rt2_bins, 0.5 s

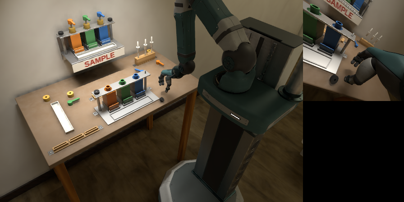R 66 -373 915, 12 -7 -99, -21 -98 5, 45, tips 15 17 125, 21 77 125, 4 77 125. Base. Camera 738 371 1720, -46 -58 -67, -79 61 2

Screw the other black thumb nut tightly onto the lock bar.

0 135 134 125 118 98 98 135 128 128 128 128 128 128 128 128 128 128 128 128
